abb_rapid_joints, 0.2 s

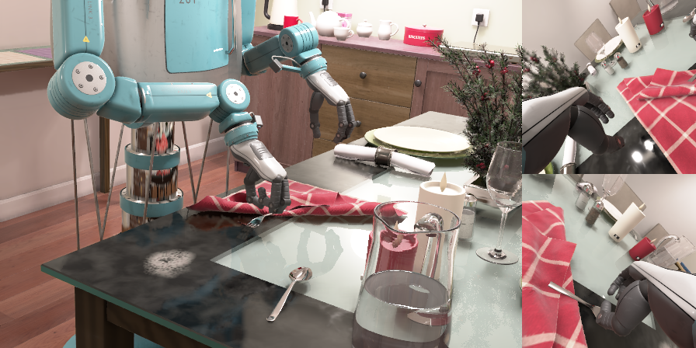R joints 28 26 -71 104 -7 -81 82, 386 -96 26, 0 0 -100, 99 -16 0, 6, tips 18 32 106, 18 61 108, 6 43 74. L joints -13 14 -14 134 -4 -79 20, 341 197 118, 0 0 -100, -100 -1 0, 38, tips 15 -21 124, 21 -73 125, 4 -73 125. Torso joints 368. Base. Camera 1064 -1104 490, -54 79 -30, 81 58 6
T_ROB_R: MoveAbsJ [27.6,25.7,-71.2,103.7,-6.5,-80.6,81.8], vmax, fine, tool0;
T_ROB_R: g_MoveTo 5.6;
T_ROB_R: Set_thumb [17.5,31.7,106.4];
T_ROB_R: Set_index [17.9,61.4,107.9];
T_ROB_R: Set_middle [5.9,43.1,74.2];
T_ROB_L: MoveAbsJ [-12.8,13.6,-14.2,134.3,-4.2,-79.0,20.4], vmax, fine, tool0;
T_ROB_L: g_MoveTo 37.6;
T_ROB_L: Set_thumb [14.8,-20.8,124.4];
T_ROB_L: Set_index [21.1,-73.5,125.1];
T_ROB_L: Set_middle [4.2,-73.3,125.1];
Set_torso [368.4];
Set_base [0.0,0.0,0.0];

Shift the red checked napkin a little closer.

T_ROB_R: MoveAbsJ [26.2,24.1,-72.6,104.0,-9.3,-81.5,82.6], vmax, fine, tool0;
T_ROB_R: g_MoveTo 9.7;
T_ROB_R: Set_thumb [17.5,29.6,106.4];
T_ROB_R: Set_index [18.0,64.9,107.8];
T_ROB_R: Set_middle [5.7,43.2,74.7];
T_ROB_L: g_MoveTo 37.5;
T_ROB_L: Set_thumb [15.5,-20.9,124.2];
T_ROB_L: Set_index [21.0,-72.9,125.9];
T_ROB_L: Set_middle [4.3,-72.9,125.2];
Set_base [0.0,-0.2,0.0];
